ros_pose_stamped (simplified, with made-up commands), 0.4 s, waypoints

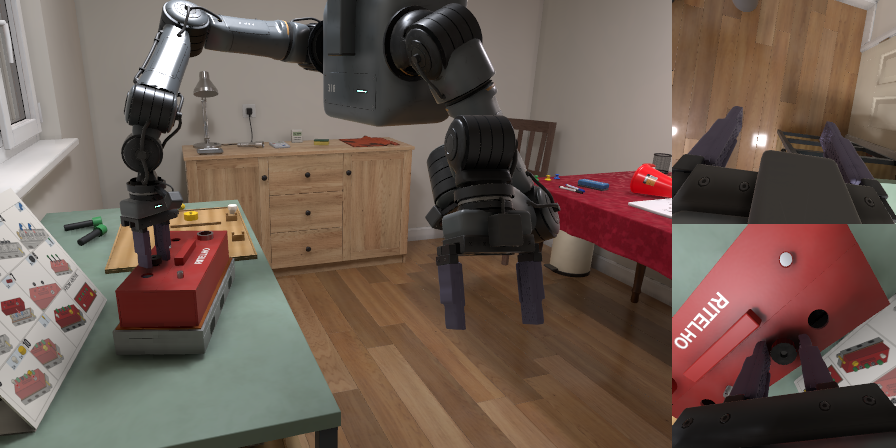R 514 -6 143, 0 0 -100, 84 55 0, 35. L 220 596 228, 16 41 -90, 98 -19 9, 94. Base. Camera 634 980 511, -45 -84 -31, -88 47 1
right_pose: {position: {x: 0.5139, y: -0.0064, z: 0.1427}, orientation: {x: 0.474, y: 0.880, z: 0.000, w: 0.001}}
right_gripper: {position: 0.0354}
left_pose: {position: {x: 0.2203, y: 0.5956, z: 0.2278}, orientation: {x: -0.745, y: -0.627, z: -0.201, w: 0.110}}
left_gripper: {position: 0.0940}
base: {forward: 0.0000, left: 0.0000, turn_left: 0.000}

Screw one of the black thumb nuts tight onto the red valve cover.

right_pose: {position: {x: 0.5138, y: -0.0068, z: 0.1422}, orientation: {x: 0.459, y: 0.888, z: -0.001, w: 0.002}}
right_gripper: {position: 0.0235}
left_pose: {position: {x: 0.2208, y: 0.5952, z: 0.2274}, orientation: {x: -0.745, y: -0.627, z: -0.201, w: 0.109}}
